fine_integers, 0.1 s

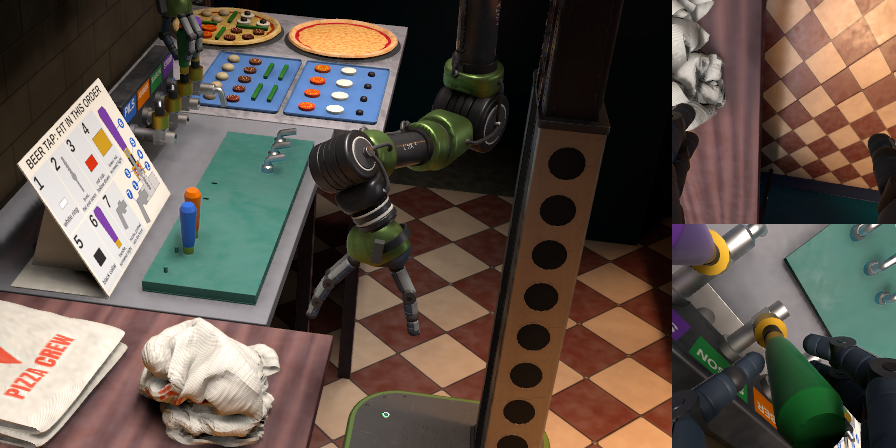R 699 -364 202, -20 11 -97, -85 47 23, 29, tips 0 -24 145, 12 23 146, -12 23 147. L 183 516 167, 10 17 -98, -100 -1 -10, 126, tips 0 75 145, 12 -74 147, -12 -74 147. Base. Camera 107 1697 994, 9 -86 -50, -99 -14 6
69947,-36357,20185,15282,-25876,-2978,2930,0,-2368,14544,1151,2276,14632,-1152,2267,14682,18342,51591,16692,-21040,20699,746,12610,0,7517,14543,1152,-7409,14653,-1152,-7409,14653,0,0,0

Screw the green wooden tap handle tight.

69997,-36473,20184,16743,-24898,-2798,2965,0,-2380,14542,1152,2249,14628,-1151,2325,14676,18366,51566,16696,-21042,20705,763,12610,0,7519,14542,1151,-7410,14652,-1152,-7410,14652,-10,-3,-3
